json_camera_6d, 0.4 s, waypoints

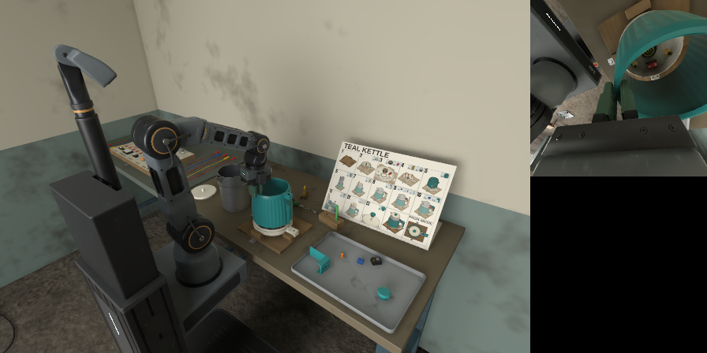R -34 58 1056, -2 90 44, 85 -22 48, 10. Base. Camera 736, -6 -88 -47
{"arm": {"position": [-0.034, 0.058, 1.056], "rotation": [-0.533, -0.379, 0.756, 0.846, -0.222, 0.485], "gripper": 0.010}, "base": [0.000, 0.000, 0.000]}

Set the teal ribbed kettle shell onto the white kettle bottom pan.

{"arm": {"position": [-0.032, 0.074, 1.064], "rotation": [-0.540, -0.376, 0.753, 0.841, -0.226, 0.491], "gripper": 0.000}, "base": [0.000, 0.000, 0.000]}
